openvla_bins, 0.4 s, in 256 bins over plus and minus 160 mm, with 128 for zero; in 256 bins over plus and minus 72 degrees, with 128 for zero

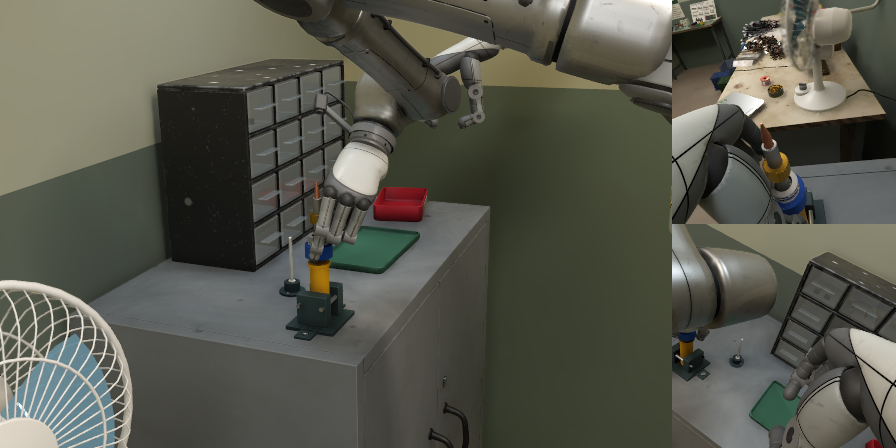R 171 -149 1230, -4 100 6, -97 -5 22, 15, tips 16 28 122, 17 73 124, 6 47 80, -11 44 71. L -24 29 1092, -36 88 31, 7 -30 95, 25, tips 14 -21 134, 17 -79 135, 7 -47 80, -11 -44 71. Base. Camera 1364, -2 -95 -30

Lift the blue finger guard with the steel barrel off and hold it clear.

128 128 128 128 128 128 38 128 128 128 128 128 128 128 128 128 128 128 128 128 128 127 129 183 145 64 128 128 128 128 128 128 128 128 128 128 128 128 128 128 128
